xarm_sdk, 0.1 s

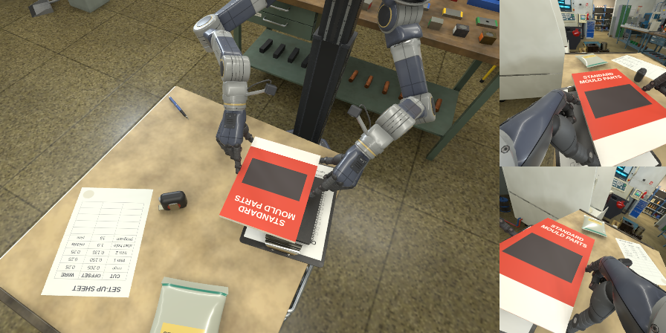R 659 -12 82, -4 28 -96, 99 13 -1, 71, tips 12 -13 121, 15 103 125, 6 44 75, -10 40 67, -21 39 59. L 629 197 83, 10 -60 -79, -98 -17 1, 74, tips 11 15 121, 15 -104 124, 6 -44 75, -10 -40 67, -21 -39 59. Camera 1102 230 778, -50 -25 -83, -48 88 2
right.set_servo_cartesian([658.8, -11.9, 82.0, -179.6, -16.6, 97.1])
right.set_gripper_position(630)
right.move_thumb(11.6, -12.9, 120.9)
right.move_index(15.0, 102.6, 124.7)
right.move_middle(5.9, 43.9, 74.6)
right.move_ring(-10.1, 39.8, 66.8)
right.move_little(-21.1, 38.7, 59.4)
left.set_servo_cartesian([628.9, 197.0, 83.0, 179.4, -37.4, -79.7])
left.set_gripper_position(653)
left.move_thumb(11.4, 14.7, 120.8)
left.move_index(14.6, -104.2, 123.8)
left.move_middle(5.9, -43.9, 74.6)
left.move_ring(-10.2, -40.3, 66.6)
left.move_little(-21.1, -38.8, 59.4)

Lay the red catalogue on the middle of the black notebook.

right.set_servo_cartesian([649.9, 37.0, 68.2, -179.8, -17.9, 100.6])
right.set_gripper_position(487)
right.move_thumb(18.6, -8.9, 123.0)
right.move_index(32.1, 97.9, 126.2)
right.move_middle(5.9, 44.0, 74.6)
right.move_ring(-10.2, 39.5, 67.2)
right.move_little(-21.6, 38.5, 59.9)
left.set_servo_cartesian([621.8, 213.9, 67.3, 179.8, -38.1, -82.0])
left.set_gripper_position(519)
left.move_thumb(16.5, 8.0, 122.9)
left.move_index(26.0, -91.2, 127.4)
left.move_ring(-10.2, -40.5, 66.0)
left.move_little(-21.6, -38.5, 59.9)
